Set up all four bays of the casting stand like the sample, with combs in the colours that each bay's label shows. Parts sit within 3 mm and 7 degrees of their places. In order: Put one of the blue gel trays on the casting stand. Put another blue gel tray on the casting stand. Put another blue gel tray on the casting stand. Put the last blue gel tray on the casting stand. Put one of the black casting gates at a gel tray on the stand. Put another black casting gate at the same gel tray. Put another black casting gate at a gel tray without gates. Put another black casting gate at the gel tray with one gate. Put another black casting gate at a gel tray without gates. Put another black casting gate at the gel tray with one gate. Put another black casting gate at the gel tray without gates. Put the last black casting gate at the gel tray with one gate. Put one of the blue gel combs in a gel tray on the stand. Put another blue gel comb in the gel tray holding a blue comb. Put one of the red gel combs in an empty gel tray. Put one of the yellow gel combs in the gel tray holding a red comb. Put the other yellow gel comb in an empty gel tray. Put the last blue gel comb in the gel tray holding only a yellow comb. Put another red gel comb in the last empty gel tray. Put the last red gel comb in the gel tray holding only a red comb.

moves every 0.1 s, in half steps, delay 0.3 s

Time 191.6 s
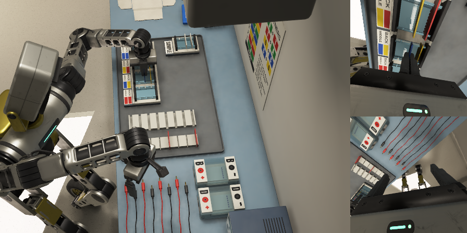C556 R476810401500600500458500409110e407772387 L468877558500600500599500511002e403846579

hold
hold
L500500500500500500510
hold
hold
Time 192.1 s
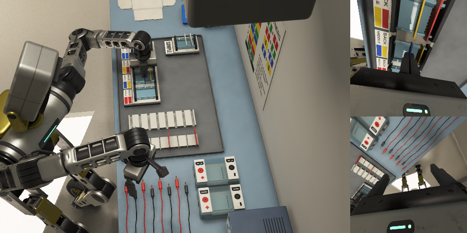C556 R476810401500600500458500409110e407772387 L468878558500600500599500511002e402846579

hold
L500494500
L500480500
L504460493
L507438481
L514434458e548468506
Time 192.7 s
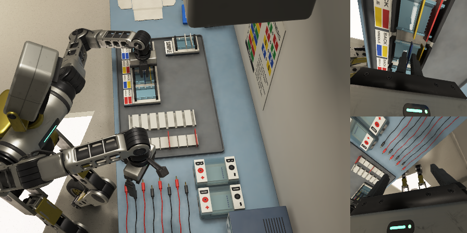C556 R476810401500600500458500409110e407772387 L468877558500600500599500511012e403845579

L523450431e560456506
L530474410500500500503
L532490400
L532498400e580464484
L532500400e580458480
